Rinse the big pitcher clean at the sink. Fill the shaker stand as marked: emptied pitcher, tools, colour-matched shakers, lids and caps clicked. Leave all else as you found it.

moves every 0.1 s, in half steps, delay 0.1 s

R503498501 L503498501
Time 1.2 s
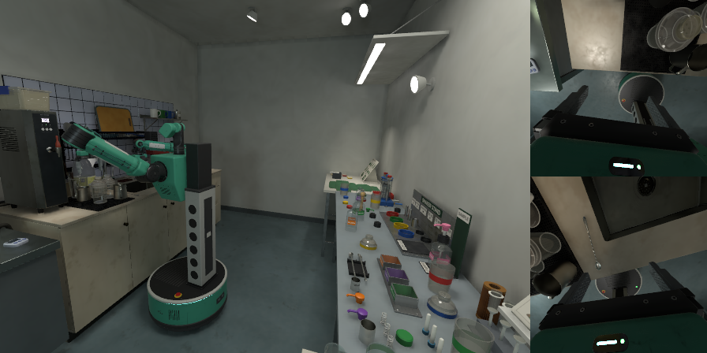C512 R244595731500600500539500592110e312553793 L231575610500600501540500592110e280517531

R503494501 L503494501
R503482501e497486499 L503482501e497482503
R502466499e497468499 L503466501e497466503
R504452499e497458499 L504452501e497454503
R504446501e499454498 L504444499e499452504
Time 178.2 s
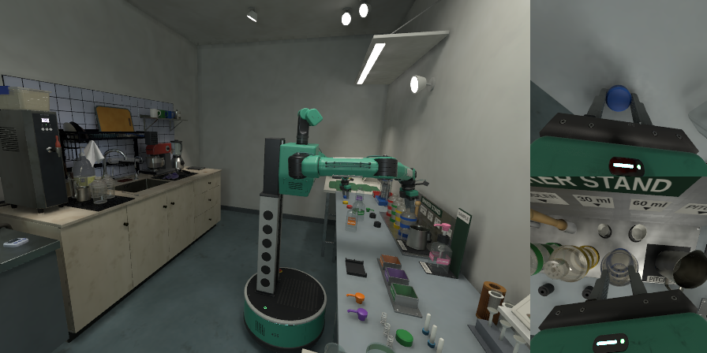C512 R713611576521598500497500400035e635540513 L692650771520598507532500405043e603545769

hold
hold
hold
hold
L504500499
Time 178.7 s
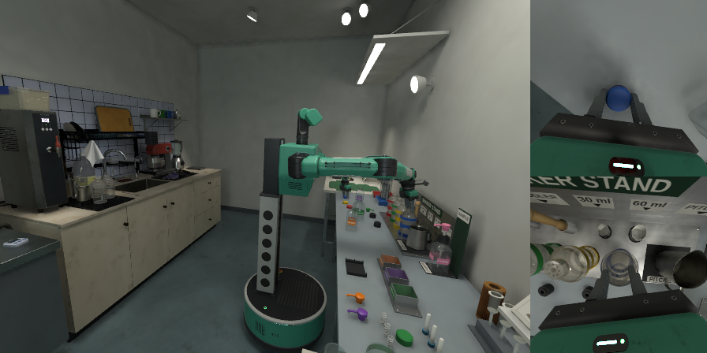C512 R713611576522598499497500400035e635540513 L692650771520598507532500405043e603546769

hold
hold
hold
R497522499 L502474499
R497510499 L502450499
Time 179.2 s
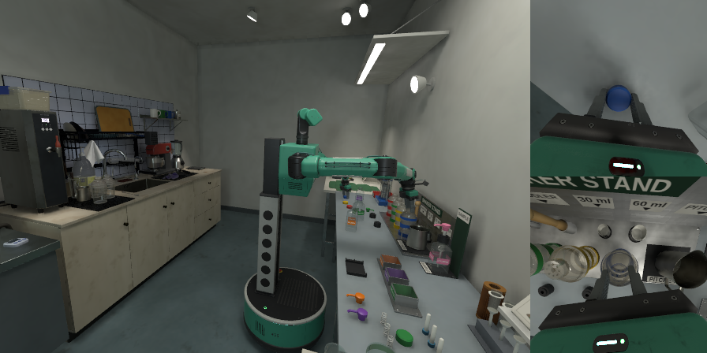C512 R713611576522598499497500400035e635540513 L693650771520598507532500405043e604546768

R497498499 L500446500
R496488499 L497462499
R496478499 L497478499
R496472499 L496488499
R496480499 L496494499
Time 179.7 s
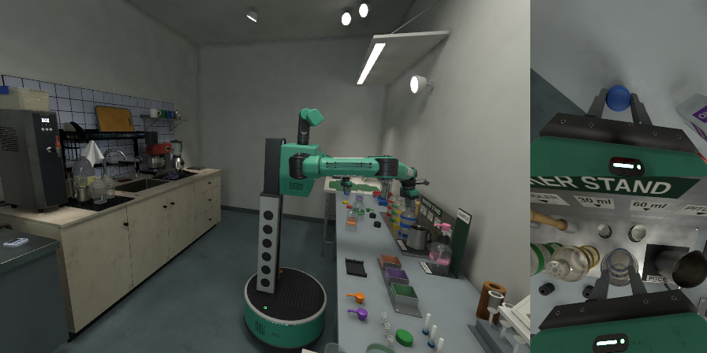C512 R713609576520598499497500400035e635538513 L693641771519598507532500405043e599543769

hold
hold
hold
hold
hold
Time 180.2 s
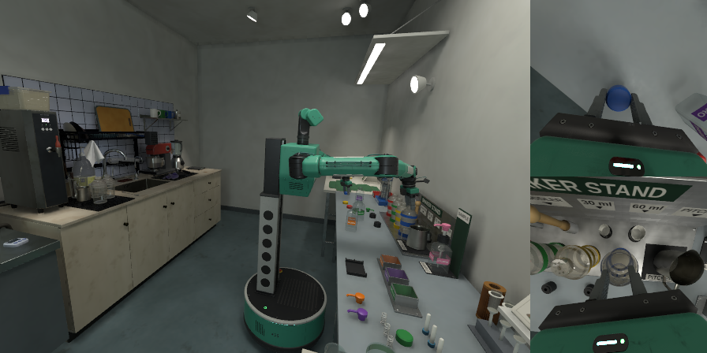C512 R713607576520598499497500400035e635537512 L693640771520598507532500405043e599543769

L495498498
L493498498
hold
hold
hold
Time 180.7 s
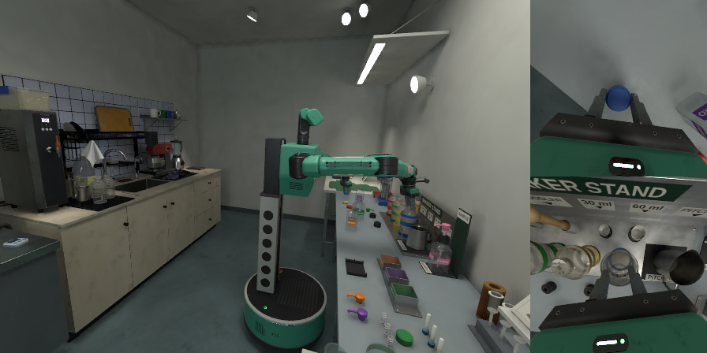C512 R713607576520598499497500400035e635537512 L692640771520598507532500405043e599542770

R497510497 L499450498500502500500
R497522497 L499402498500506500500e470492507
R495520498 L499376496500508500500
R496508499500500500521 L498382490498508501500
L502394465498510501500
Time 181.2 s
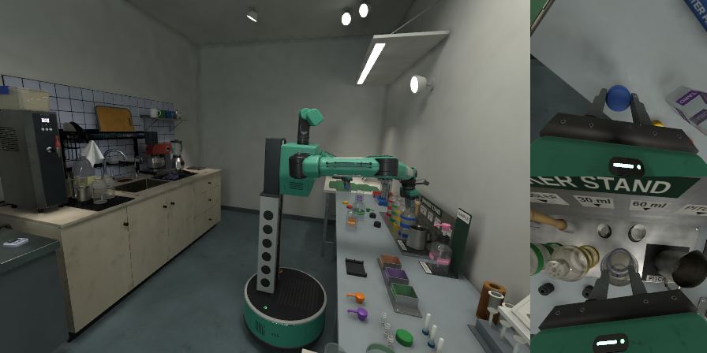C512 R713610576521598499497500400035e635539512 L693624771520598506528500404043e593540771

R497494499 L506410440500512500500
R495470493502502499500 L510432417500512500500
R489444483502508499500 L511452407500512500500
R470452451503524503500e478466463 L507468404500512500500
R450480422506538504500 L506476404500512500500
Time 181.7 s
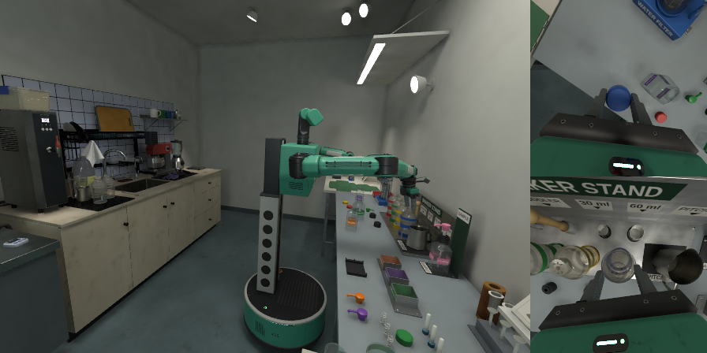C512 R712605575521598499495500400056e634536511 L695603755520598504518500402043e592540771

R438502401508548505500 L507482404500510500500
R437510397508550505510 L509486403500510500500
R438514399509550507500 L509492403498510501500
R438514399509550507500 L509496403498510501500
R438514399506550506500 L508496406500510500500
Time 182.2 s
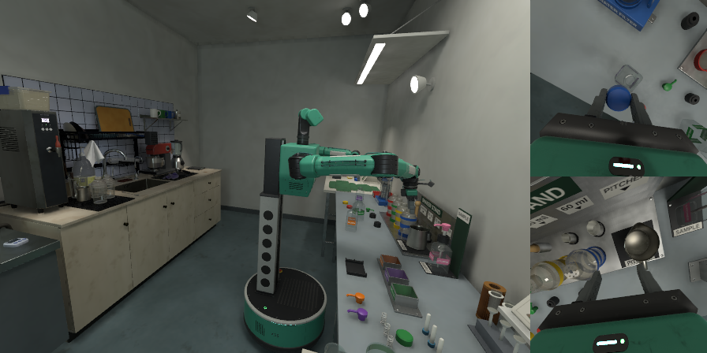C512 R698604551516599498456505411066e621533490 L697599730520598502509500400043e602544769

R438514399506550506500e436502436 L507498404499510498500
R438514399506550506500e433502439 L507498404499510498500
R438512399506550506500e430504442 L507498404500510500500
R438512399505550507500 L509496403500510500500
R438512399505550507500 L509498403500510500500
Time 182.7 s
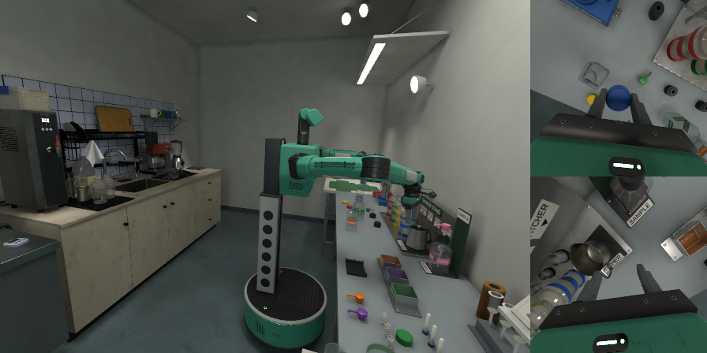C512 R683608525509600499420507440066e603534472 L700599705520598500500500400043e616550764

R438514401504548505500 L508498406500510500500e571516461
R438514399502548506500 L508498406497510499500e568516458
R438512399502550506500 L508496406499510498500e568520454
R438512401502550506500 L506500406500510500500e569522449
R438514401502550506500 L507500404500510500500
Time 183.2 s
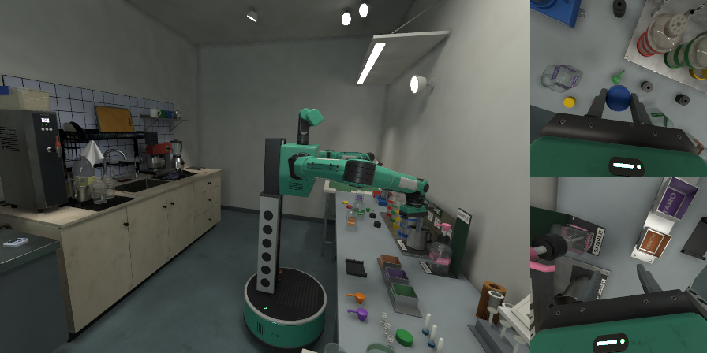C512 R667612498503600499402503482066e582537460 L703599680520598498491500400043e634555754

R438514399500550506500 L507498404500510500500
R438514399500550506500 L510496405499510498500
R438514401500550506500e444504486 L509498407499510498500
R438512401498550507500 L508500406500510500500
R438510401498550507500 L508498406500510500500
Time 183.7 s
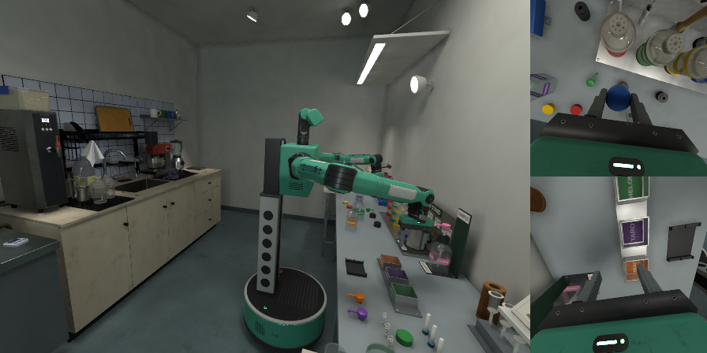C512 R652616472497600500404498527066e563540454 L706599655520598496482500402043e651560739

R437512402498550507500 L508498406500510500500e554504425
R438512401496550506500 L508498406497510499500
R438512401496550506500 L508498406497510499500
R439512403496550506500 L509500407499510498500
R439512403494550506500 L510498409500510500500
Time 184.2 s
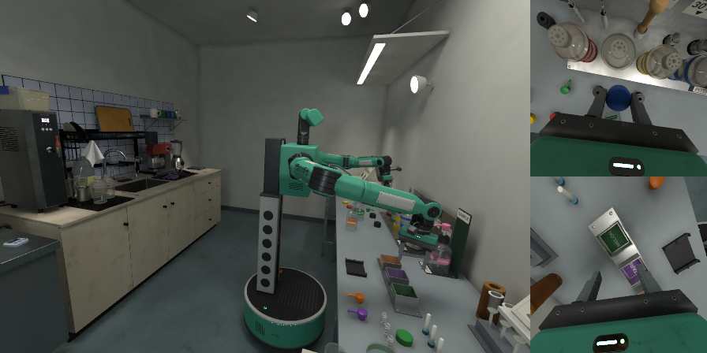C512 R636619445492600500426494567066e550543452 L708599630520598494473500404043e665562719

R439512403494550506500 L508498410500510500500
R437512404494550506500e494498500 L507498408499510498500
R437512404493550509500e502500499 L509500407499510498500
R439514403492550507500e513502500 L509498407499510498500
R440520407492550507500e516510498 L510498409500510500500
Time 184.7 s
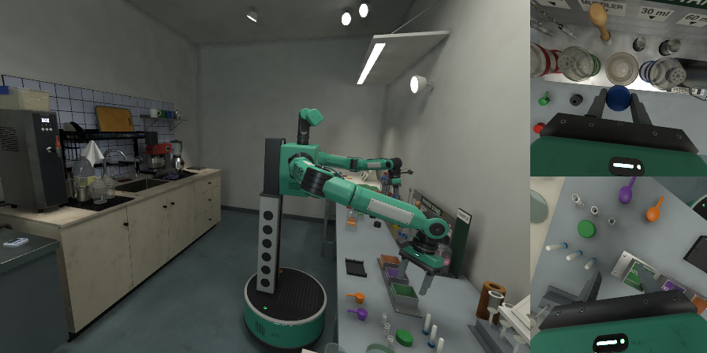C512 R621623419485599501464494593066e544544452 L711599605519598493464500407043e673563696

R448522415492548507500e526512501 L510498409498510501500
R454528427494544506500e534514500 L508498412497510499500
R468536452493532505500 L506500423499510498500
R484540478495522504500 L505496438499508498500
R494532496496512501500 L503496456
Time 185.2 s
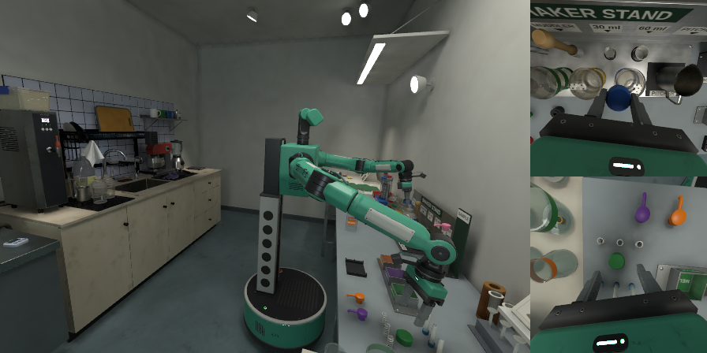C512 R608631398480598503505498600066e549547452 L714599581518598491456500410043e677562674

R498520501496508501500 L502498471497502499500
R499510504 L500498487500502500500
L498498494500502500500
hold
R499498503
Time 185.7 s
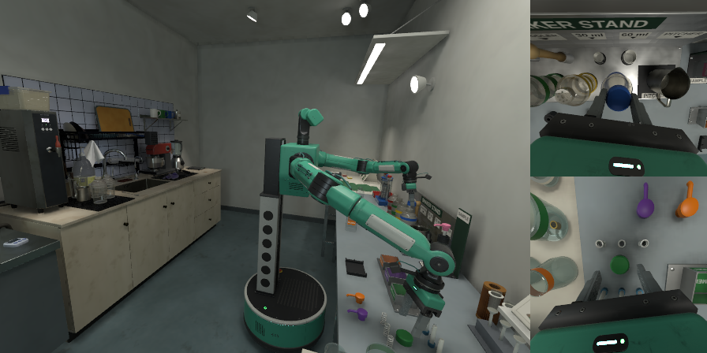C512 R608637397479598502512500599066e552549452 L714599573518598490453500412043e677561667

hold
hold
hold
hold
R498496505 L499498504
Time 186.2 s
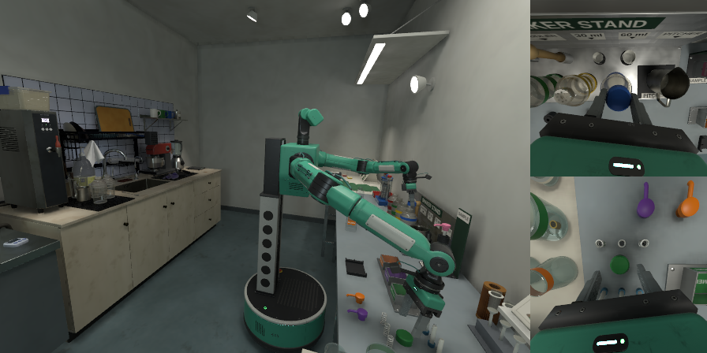C512 R608638397479598502511500599066e552549452 L714599573518598490453500412043e677561667

R498496507 L500498506
hold
R499496504
hold
hold
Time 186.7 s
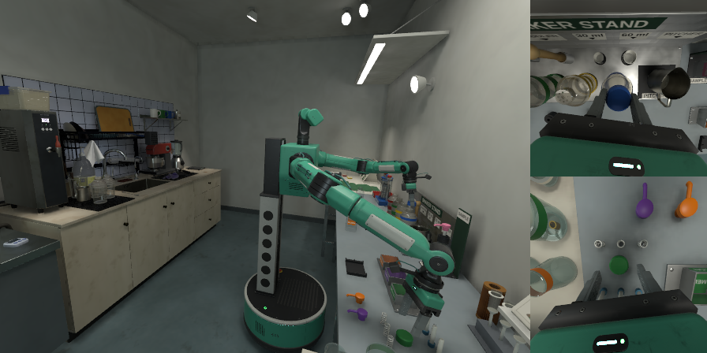C512 R608638397479598502511500599066e552549452 L715599574518598490453500412043e677561667

R491524505 L494512506
R486550507 L490528508e499512503
R488554507 L492534507e499512503
R495542504 L495530504
R498528501 L497526503
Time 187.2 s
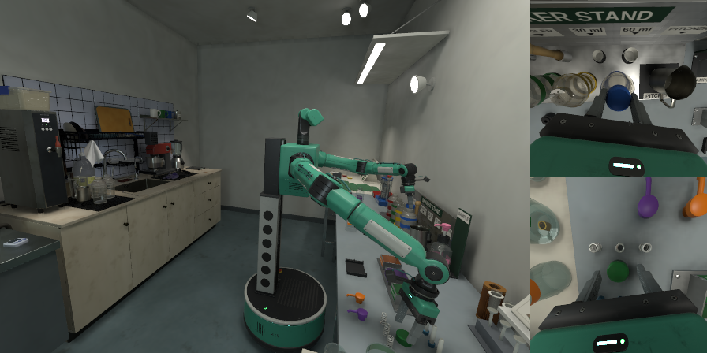C512 R606646398479598503511500599066e553552452 L713604574519598490453500412043e676563668

R499518503 L499526503
R499508503 L499522503
R499502503499500498466 L497524503
L497528503
L497530503
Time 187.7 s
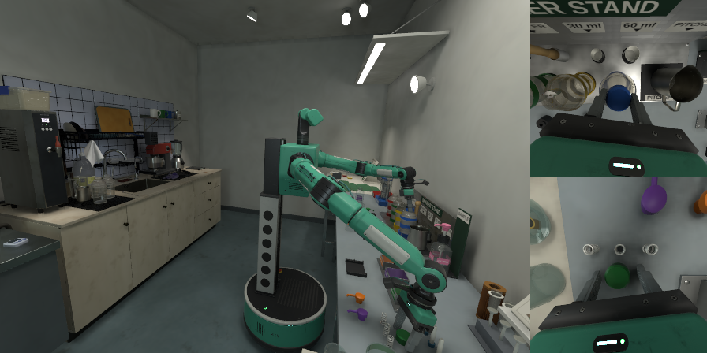C512 R606651398479598502511500599065e555554452 L713608574519598490453500412043e676565669

L499530503
hold
hold
hold
hold
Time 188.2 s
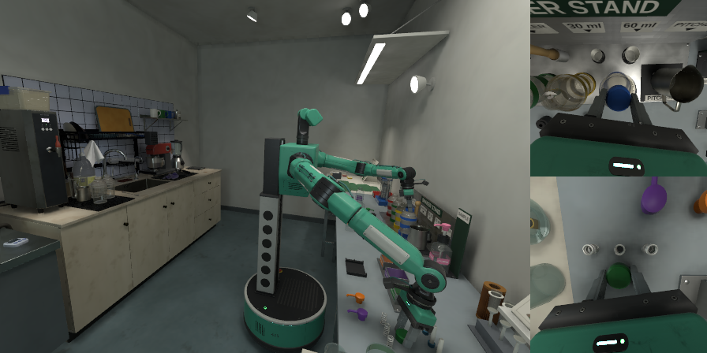C512 R606651398480598502511500599043e555554453 L714608574520598490453500412043e676566669

hold
hold
R503498501
hold
hold
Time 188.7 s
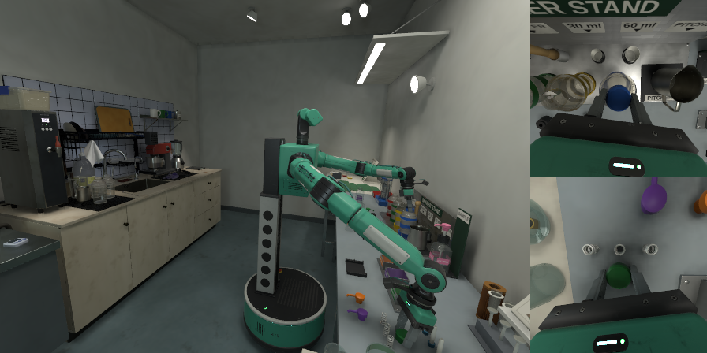C512 R606651398480598502511500599043e555555453 L714608574520598490453500412043e676566669

hold
R501472502 L497520503
R501448502 L497508503
R501448502 L497498503
R499464503 L497488503
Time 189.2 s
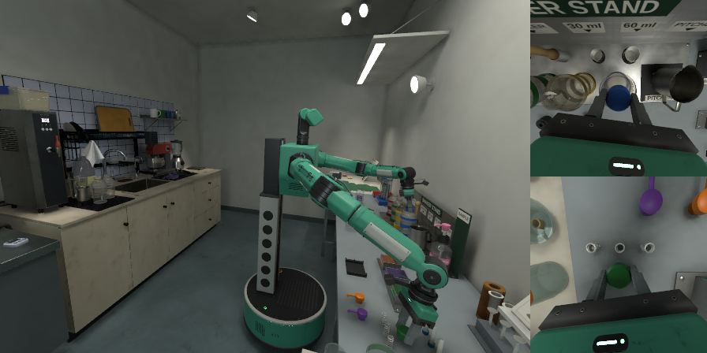C512 R606646398480598502511500599043e553552452 L714608574519598490453500412043e676566669

R496478501 L497480503
R497486503 L497476503
hold
L499492503
hold
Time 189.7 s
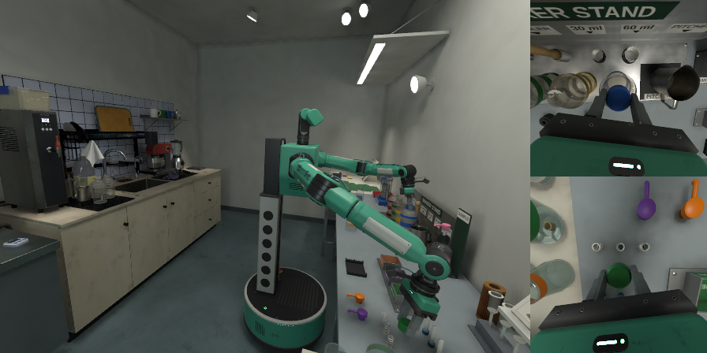C512 R606641398480598502511500599043e550551452 L713605574519598490453500412043e676564669

hold
hold
hold
hold
R497498503
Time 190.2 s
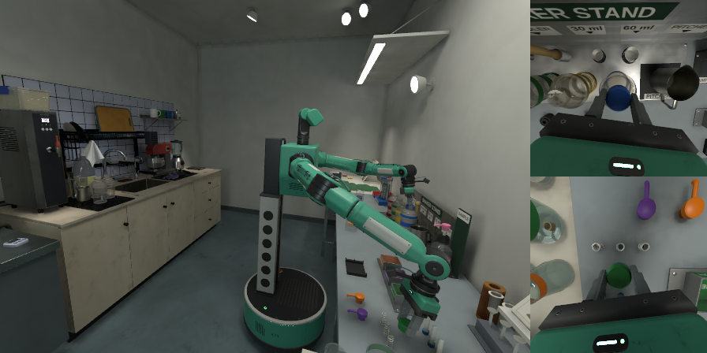C512 R606641398479598502511500599043e550551452 L714605574518598490453500412043e676564669

hold
R497496503
hold
hold
hold
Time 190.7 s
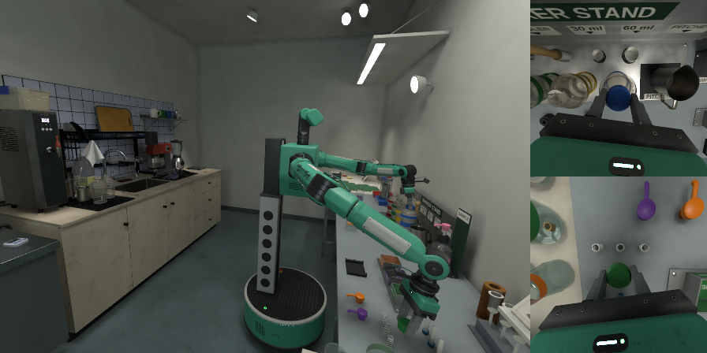C512 R606641398479598502511500599043e550550452 L714605574518598490453500412043e676564669

R499450503502490499500 L497510503
R499404503504480499500e473470497 L497522503
R498380505505476496500e470466500 L497518503
R498382507505474496500e473470501 L497508503500500500521
R505384515505470496500
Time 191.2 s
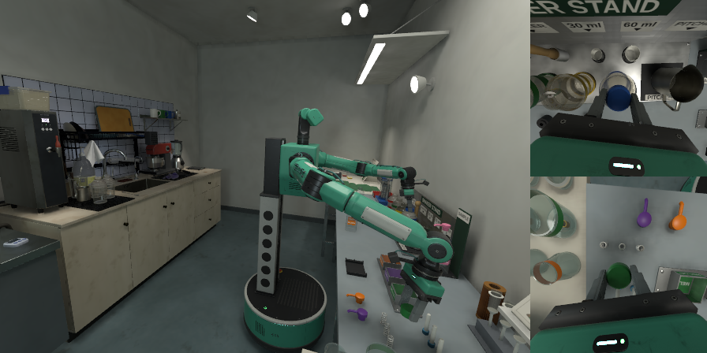C512 R606626398481598502500498600043e544546452 L713608574519598490453500412043e676566669

R515390529507464495500 L499498503
R530406553507458495500 L498468507
R540422575507454495500 L494442517500498500500
R550442590506452494500 L479446548500494500500e504476541
R553460598506452494500 L464468583500492500500e500488577
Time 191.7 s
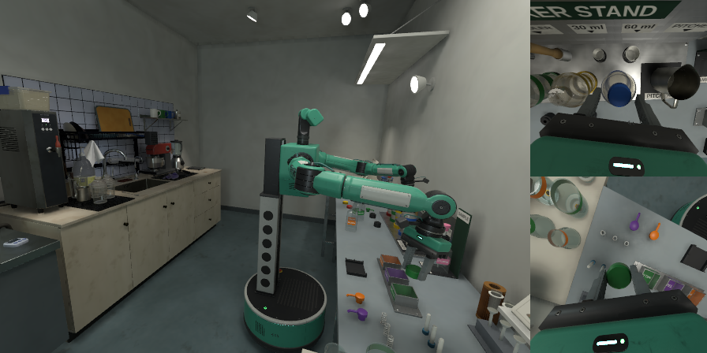C512 R612600408485599501466494594043e537541452 L713603575518598490454500411064e676563670

R557476603506454494500 L457486605500490500500e493502598
R557486605504454494500 L454494608498488501503e486506603
R559494604504456494500 L454500608499488503500
R558498602504456494500 L452500609501490502500
R557498603504458494500e539486501 L452500609501490502500
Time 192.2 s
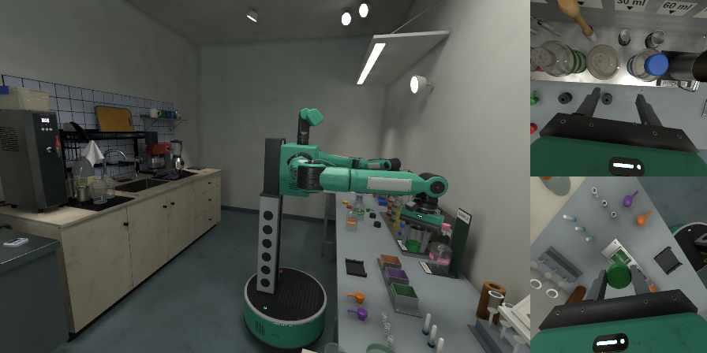C512 R627594434490599500430493571043e540540452 L703599600519598491462499407067e674563694

R557498605504456494500e548482502 L452500609501488502500
R557496605504456492500e550484503 L452500609501488502500
R557498603504458494500e557486505 L452498609500488500500
R557498603502458495500e562484507 L452500609500488500500
R558498602502458493500 L454500608501488502500
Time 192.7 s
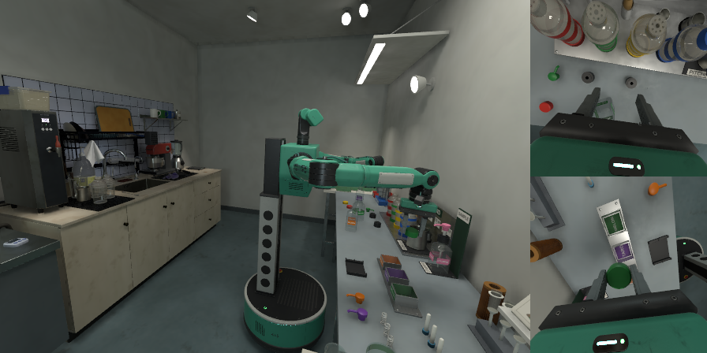C512 R642594460495600500408495538043e551536452 L691599628520598494472500404067e663563721

R557498603500458494500 L454500608501490502500
R557496603500456494500 L454500608501490502500
R557496605500456494500 L452502609500488500500
R558498602500458494500e582482526 L454504606500488500500
R558498602500456494500 L452510607501488502500
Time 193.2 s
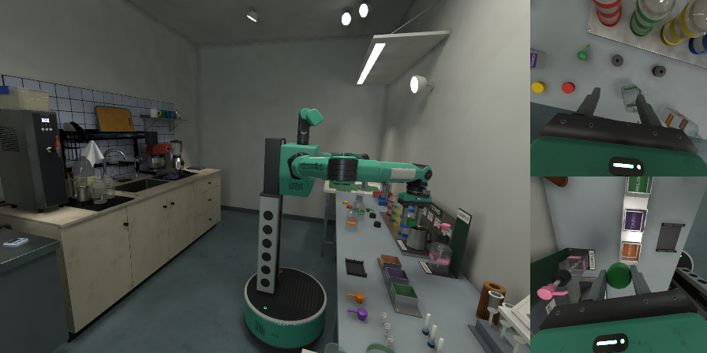C512 R657594487500600499400500500043e569533456 L679599656521598495481499402067e643559747

R558496600500456494500 L454516606501488502500
R556498601498458494500 L455524599500488500500
R556498601498458494500 L459532592500488500500
R556498601498456494500e586492550 L465544579500490500500
R558498600498456494500e584490555 L471556566502490499500
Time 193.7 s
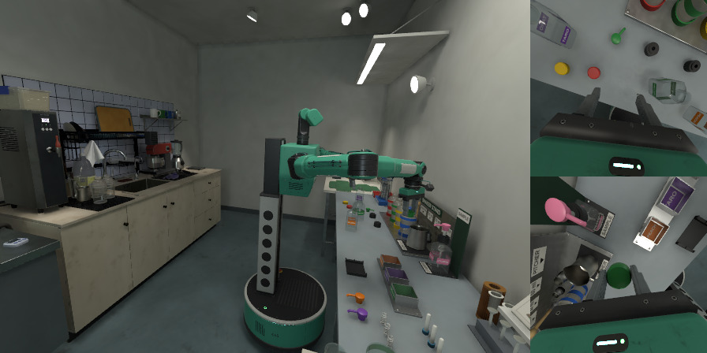C512 R672594514505600499408504461043e590530465 L667605682521598498492499400067e613549766

R554500595496460495500e577494555 L480572544502492499500
R551500588496462495500e571498555 L487584524500492500500
R547498583498464494500e565500555 L494586506500494500500
R547496581498466494500e562498558 L496580501500494500500
R547496581496464495500 L496566499500496500500
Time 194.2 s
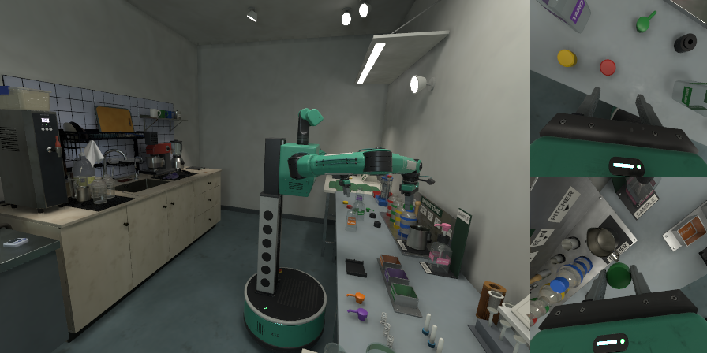C512 R686594539509600499428506431043e610528479 L663625692521598500500500400067e604545768

R545498582495464493500 L496550499
R545500582495466493500 L497532497500498500500
R544498580496466495500 L497518499
R545496582494464496500 L497508499
R545496582494464494500 L497504499
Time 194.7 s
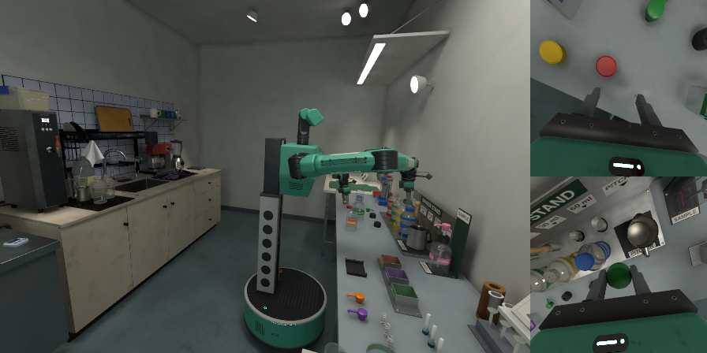C512 R699594561514599499454506411043e624529496 L663637692521598500502499400067e608549767

R545498582495466493500
R545498582496466495500
R544498580494466496500
R543496576494468496500
R536496564496472495500
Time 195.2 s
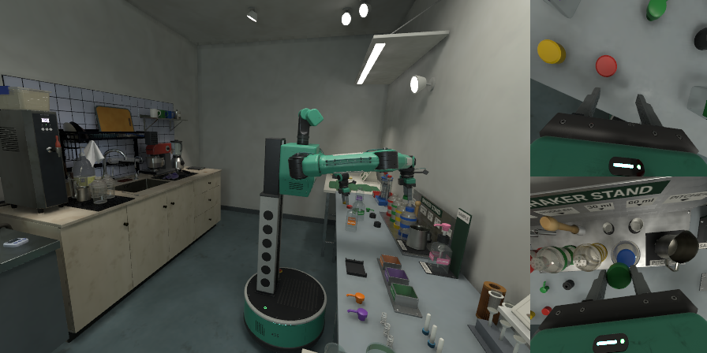C512 R711594583518598499485502401043e636531517 L663638692521598500502500400067e609549767

R527498550498478494500
R516498532499486496500
R509498520499490498500
R503496508
R501498504
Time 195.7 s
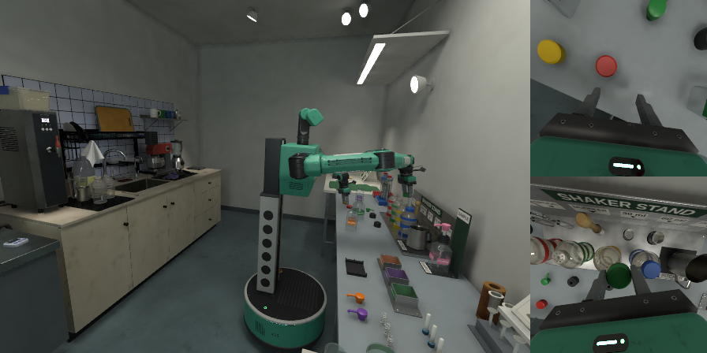C512 R718594595520598500503500400043e640533530 L663638692521598500502500400067e609549767

hold
R497498499
hold
hold
hold
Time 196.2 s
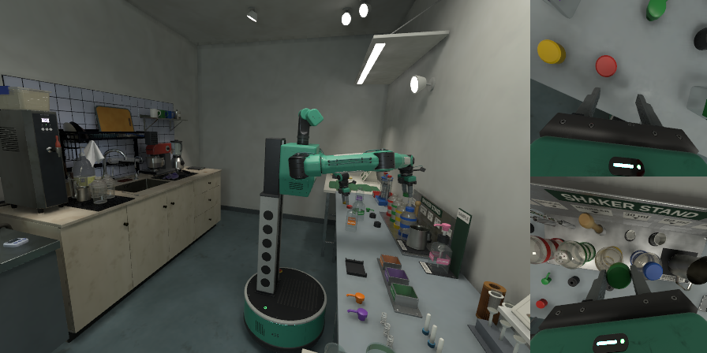C512 R719594596520598501503500400043e640533530 L663638692521598500502499400067e609549767

hold
R496498495 L499498496
R495498493
L499496496
hold
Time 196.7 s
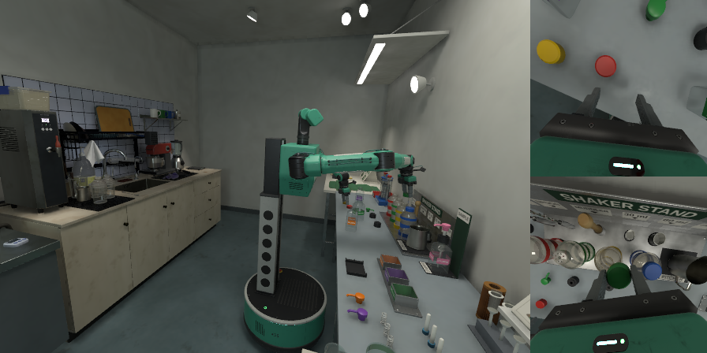C512 R718594595520598501503500400043e640533530 L663638692521598500502499400067e609549767

hold
hold
B500505500
B500517499
L498500501 B500532499
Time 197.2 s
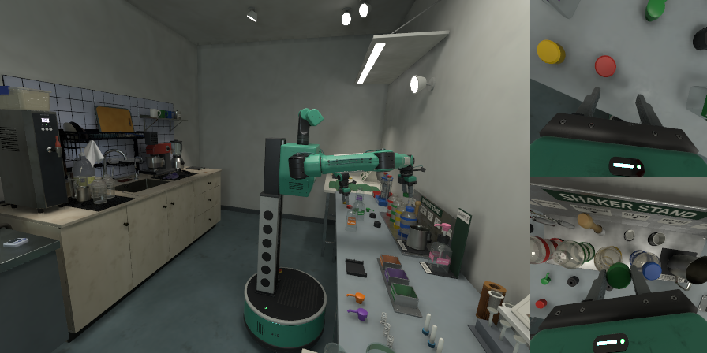C512 R718594595520598501503500400043e640533530 L663638692521598500502500400067e609549767

B501545499
B501553500
B501556499
B500553499
B500547499
